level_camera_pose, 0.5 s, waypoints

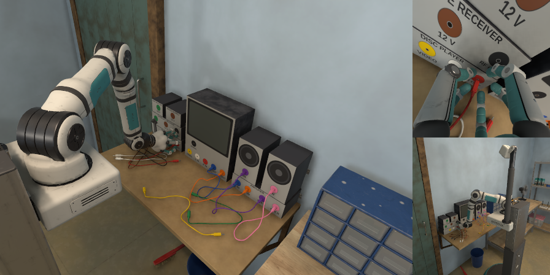R -115 786 1141, 63 42 65, 60 28 -75, 42, tips 0 -28 147, 28 -9 146, 16 23 146, -18 24 146, -30 -9 146. Base. Camera 853, 4 55 83, 100 -7 0
R471697535563542565560528425042t500500500i500500500m500500500r500500500l500500500 B500500500

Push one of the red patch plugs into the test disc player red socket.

R470700535563542565560528425041t500500499i500500501r502499500l502500500
